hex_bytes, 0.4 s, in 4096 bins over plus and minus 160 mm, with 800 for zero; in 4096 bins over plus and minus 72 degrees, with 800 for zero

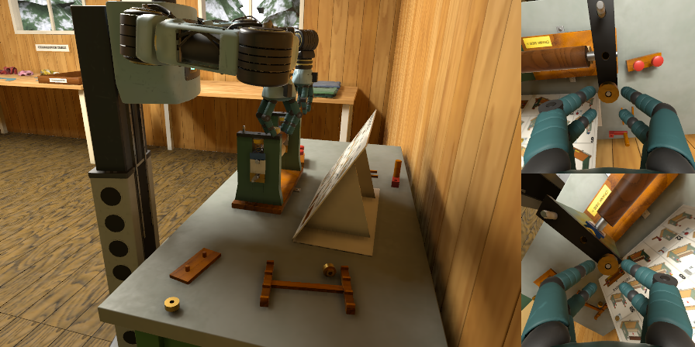R 49 236 952, 0 100 0, 90 0 44, 34, tips 18 -25 131, 19 25 131, -19 24 131, -19 -24 131. L 142 237 1250, 0 100 0, 37 0 93, 33, tips 18 25 131, 19 -24 131, -19 -24 131, -19 24 131. Base. Camera 481, 0 36 93, 100 -1 0

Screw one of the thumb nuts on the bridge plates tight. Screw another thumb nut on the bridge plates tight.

82588D8048078083FDB408008008008008008008008008008008008008348877FD8077FF3F7B56800800800800800800800800800800800800800800800
